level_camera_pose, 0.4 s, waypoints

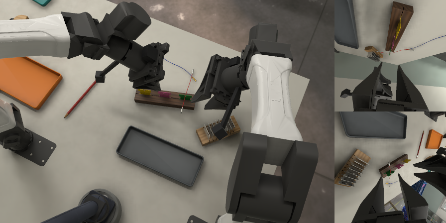R 57 699 313, -56 80 23, -79 -60 16, 40. L -50 702 378, 69 72 -8, 15 -3 99, 40. Camera 815, -3 92 39, 100 4 0
R514675328444580523421440516040 L487676345569572492515497599040

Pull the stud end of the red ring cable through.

R514674327444580521421440517040 L486676344567573491516498599040
